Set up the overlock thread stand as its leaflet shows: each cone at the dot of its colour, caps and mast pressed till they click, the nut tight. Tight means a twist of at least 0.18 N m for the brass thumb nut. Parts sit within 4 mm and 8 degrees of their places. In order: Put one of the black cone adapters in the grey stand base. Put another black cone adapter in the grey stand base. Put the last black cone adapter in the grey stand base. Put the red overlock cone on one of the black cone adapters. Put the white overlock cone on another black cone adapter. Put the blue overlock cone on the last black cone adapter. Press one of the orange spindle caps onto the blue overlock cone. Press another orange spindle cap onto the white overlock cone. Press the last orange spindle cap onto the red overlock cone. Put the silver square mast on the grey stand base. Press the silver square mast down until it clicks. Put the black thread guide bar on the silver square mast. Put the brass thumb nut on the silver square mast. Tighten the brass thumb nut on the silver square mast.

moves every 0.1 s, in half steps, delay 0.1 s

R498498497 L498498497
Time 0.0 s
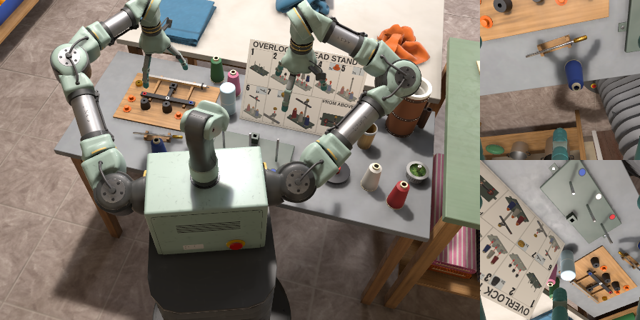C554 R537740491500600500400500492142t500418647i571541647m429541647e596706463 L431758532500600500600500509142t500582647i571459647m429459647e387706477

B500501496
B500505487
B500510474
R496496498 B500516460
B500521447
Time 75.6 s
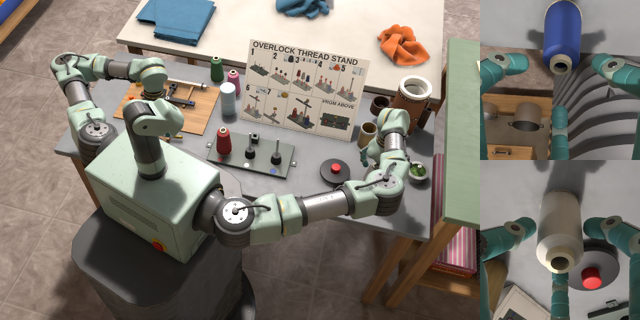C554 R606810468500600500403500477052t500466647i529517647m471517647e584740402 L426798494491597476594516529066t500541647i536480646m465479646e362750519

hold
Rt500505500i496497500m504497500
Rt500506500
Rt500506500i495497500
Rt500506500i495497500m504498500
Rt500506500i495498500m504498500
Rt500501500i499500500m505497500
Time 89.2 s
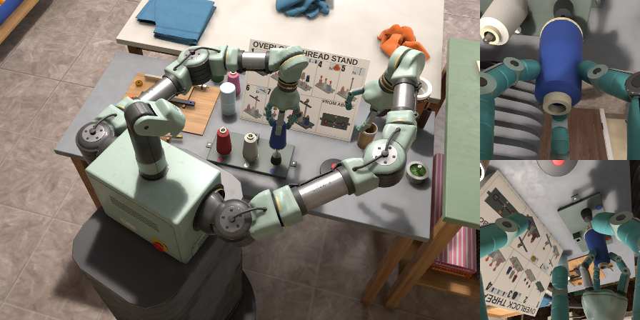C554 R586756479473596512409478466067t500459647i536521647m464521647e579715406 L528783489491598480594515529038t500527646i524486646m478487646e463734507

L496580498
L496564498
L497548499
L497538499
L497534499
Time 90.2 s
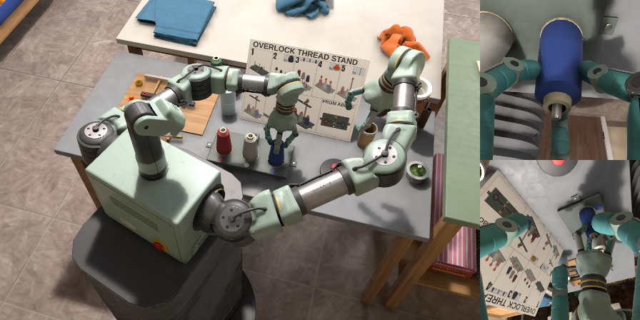C554 R586756479473596512409478466067t500459647i536521647m464521647e579715406 L528806489491598481594514529038t500527646i524486646m478487646e463750507

L496498500t501479491i475518486m520512490
L496500500t500490496i488509495m509506496
Lt500501500i500500501m500500501
L497496499t500502500i501499500m499499500
L497478499t500503500i502499500m498499500
L497456499t500503499i503499499m497498499
L496418500t500506500i506497500m494497500
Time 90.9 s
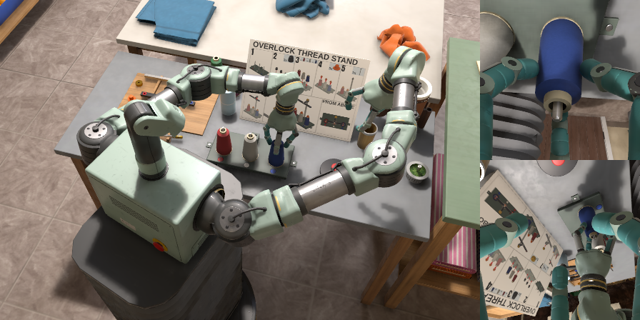C554 R586756479473596512409478466067t500459647i536521647m464521647e579715406 L528805490491598481594514530043t500530647i526484647m476486646e463750507

L486396504i504498500
L454410521502500499500m496498501
L418444543503500498500
R496496500 L389480563506500499500e398498571
L377496570508500498500m499499500e383508569
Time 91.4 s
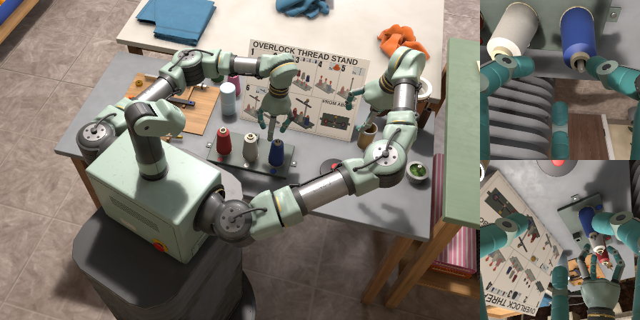C554 R586756478473595512409478466067t500459647i536521647m464521647e579715406 L520789494492598482595513530054t500535647i531482647m470483647e457739512

L374504570508500498500e379512559
L376506569508500498500e375510553
L377506568508500498500
L377508568508500498500
L377518568506500499500
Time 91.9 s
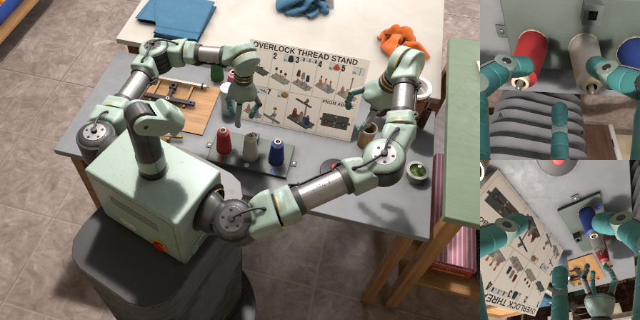C554 R586756479473596512409478466067t500459647i536521647m464521647e579715406 L495790509495599488595508530055t500535647i531482647m469482647e431741525

L377528568506500499500
L380538568506500499500
L382544567508500498500
L383546566507500496500
L384546563507502496500
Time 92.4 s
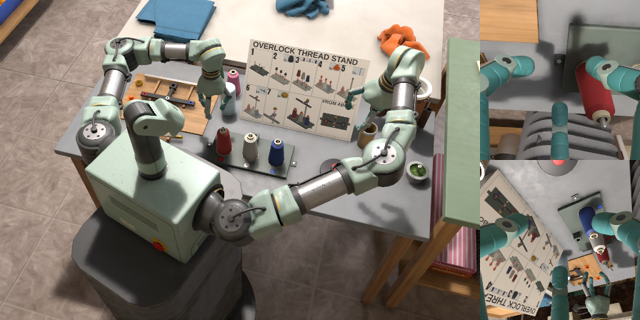C554 R585756479473596512409478466067t500459647i536521647m464521647e579715406 L469798524497600493595505531055t500535647i531482647m469482647e403743530

L384548563508500498500
L384548563508500498500
L389550563508500498500
L397548558
L421548543506500499500
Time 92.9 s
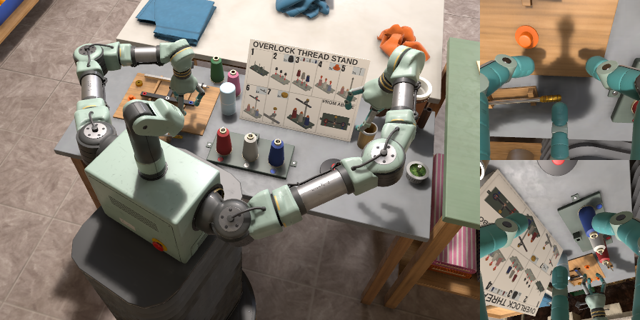C554 R585756479473596512409478466067t500459647i536521647m464521647e579715406 L446808538499600498595501531055t500535647i531482647m469482647e379747526

L448542527
L477528512
L492512502
L499502498
hold
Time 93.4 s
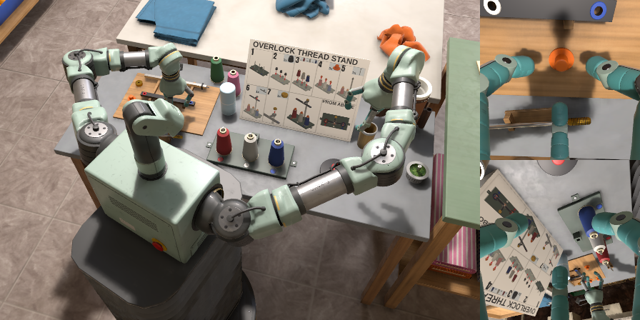C554 R585756479473596512409478466067t500459647i536521647m464521647e579715407 L437816543500600500595500531055t500535647i531482647m469482647e370750523

hold
hold
hold
L502496499
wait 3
L501510497t500496500i496502500m503502500
L501524497t500488500i489506500m510506500
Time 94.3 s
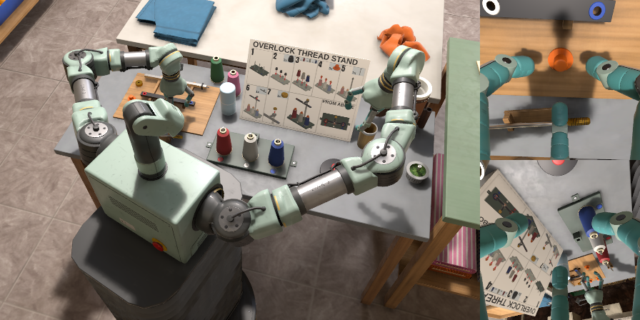C554 R585756479473596512409478466067t500459647i536521647m464521647e579715407 L437816543500600500595500531055t500535647i531482647m469482647e370750523

L501538497t500488500m510506500
L499542498t500495500i497502500m507504500
L499538498t500494498i492505497m508505497
L499532498t500497500i497502500m503502500
L499520498t500494498i492505497m507504497
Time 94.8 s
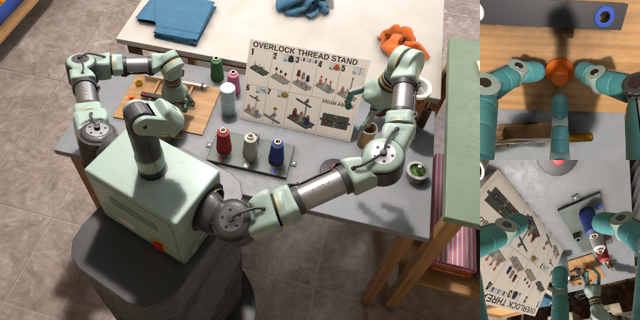C554 R585756479473596512409478466067t500459647i536521647m464521647e579715407 L437824543500600500595500531029t500523646i520489646m481489645e371753523

Lt500488495i485509492m515509493
Lt500498499i497502499m503502499
Lt500504502i505497503m495497503
Lt500507504i508495505m492495505
Lt500501502i502499503m498499503
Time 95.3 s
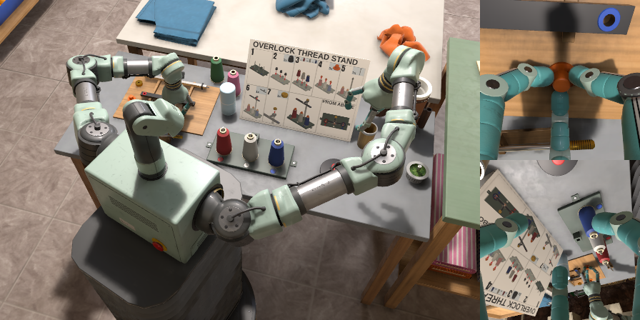C554 R585756479473596512409478466067t500459647i536521647m464521647e579715407 L437826543500600500595500531020t500519645i515491645m485491645e371755522

Lt500496501i497501501m503502501
Lt500494500i495503500m505503500
Lt500494499i494503499m506503499
Lt500494499i495503499m506503499
Lt500498500i497501499m503502499
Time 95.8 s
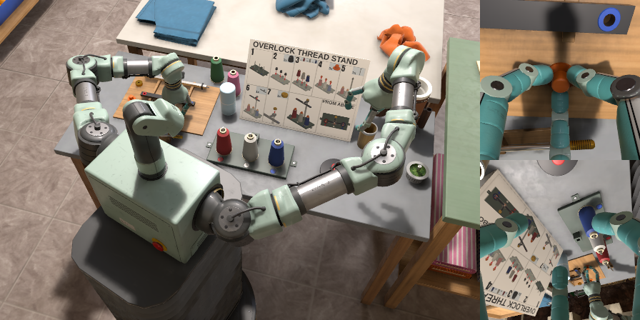C554 R585756479473596512409478466067t500459647i536521647m464521647e579715407 L437826543500600500595500531016t500516647i514492647m486492647e371755522

Lt500490495i486508492m514508492
Lt500480488i474515481m526515481
L501496497t500474483i467519473m533519473
L502478496
L509458492
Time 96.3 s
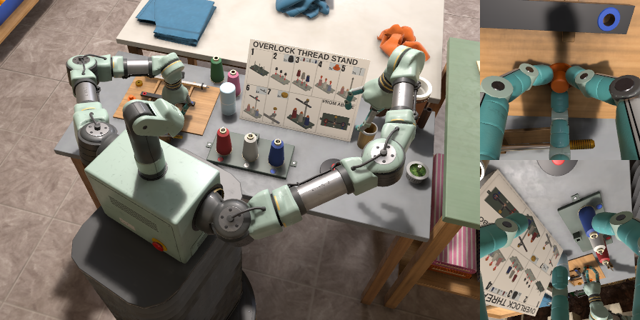C554 R585756479473596512409478466067t500459647i536521647m464521647e579715407 L437825543500600500595500531015t500515647i514492648m486492648e371755522

L533434478
L560424461
L588424444e574482525
L603430438
L609436434
